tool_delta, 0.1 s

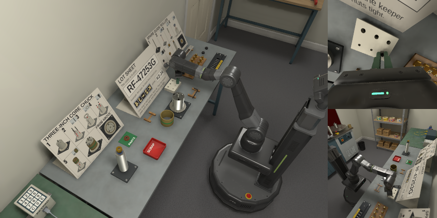R 101 1257 1321, 0 100 0, -2 0 100, 9. Base. Camera 1293, 0 76 65, 100 0 0

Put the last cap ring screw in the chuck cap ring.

R500500491500501497491 B500500500
